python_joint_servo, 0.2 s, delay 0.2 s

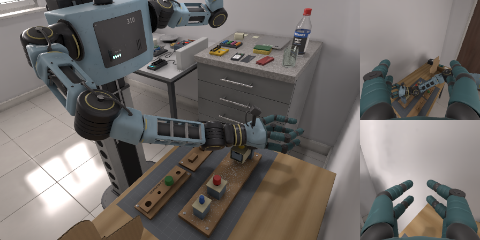R joints 70 14 -103 65 -66 -29 -122, 676 68 123, 79 62 1, 62 -79 0, 26, tips 18 -21 131, 19 21 131, -19 21 131, -19 -21 131. L joints 52 65 7 143 -81 59 -62, 339 117 515, 60 -79 -9, -80 -61 3, 112, tips 19 66 131, 19 -66 131, -19 -66 131, -19 66 131. Torso joints 711. Base. Camera 748 -482 534, -53 61 -59, 79 61 -7
right.servo_j([1.216, 0.252, -1.795, 1.126, -1.146, -0.512, -2.128])
right.gripper.move(0.026)
right.move_thumb(0.018, -0.021, 0.131)
right.move_index(0.019, 0.021, 0.131)
right.move_middle(-0.019, 0.021, 0.131)
right.move_ring(-0.019, -0.021, 0.131)
left.servo_j([0.900, 1.134, 0.126, 2.501, -1.409, 1.027, -1.076])
left.gripper.move(0.112)
left.move_thumb(0.019, 0.066, 0.131)
left.move_index(0.019, -0.066, 0.131)
left.move_middle(-0.019, -0.066, 0.131)
left.move_ring(-0.019, 0.066, 0.131)
torso.move(0.711)
base.move(0.000, 0.000, 0.000)

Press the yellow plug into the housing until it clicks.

right.servo_j([1.160, 0.211, -1.799, 1.034, -1.319, -0.608, -1.982])
right.move_index(0.019, 0.022, 0.131)
left.servo_j([0.911, 1.136, 0.110, 2.492, -1.409, 1.024, -1.080])
torso.move(0.710)
